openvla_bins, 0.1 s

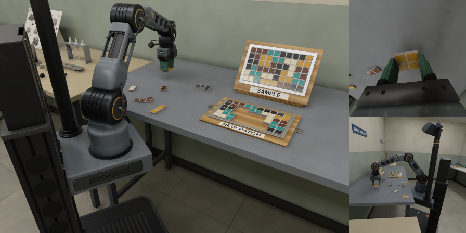R -39 -247 1325, 0 86 51, 46 -45 77, 48. Base. Camera 500, -1 -87 -50

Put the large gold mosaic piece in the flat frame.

143 136 112 127 131 129 104 128 128 128
